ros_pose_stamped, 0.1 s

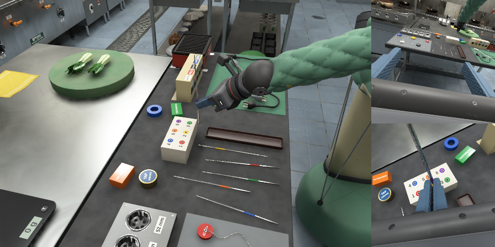R 477 -762 181, -21 -75 -63, -97 26 1, 4. L 750 104 323, 2 -99 -11, -100 -2 -1, 110. Camera 1167 -629 677, -75 -20 -63, -25 97 -1
right_pose: {position: {x: 0.4774, y: -0.7621, z: 0.1811}, orientation: {x: 0.550, y: -0.716, z: 0.260, w: 0.344}}
right_gripper: {position: 0.0037}
left_pose: {position: {x: 0.7496, y: 0.1042, z: 0.3231}, orientation: {x: 0.529, y: -0.526, z: 0.479, w: 0.463}}
left_gripper: {position: 0.1100}

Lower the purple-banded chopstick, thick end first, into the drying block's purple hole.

right_pose: {position: {x: 0.4491, y: -0.8117, z: 0.1741}, orientation: {x: 0.543, y: -0.701, z: 0.280, w: 0.368}}
right_gripper: {position: 0.0000}
left_pose: {position: {x: 0.7500, y: 0.1040, z: 0.3228}, orientation: {x: 0.529, y: -0.526, z: 0.479, w: 0.462}}
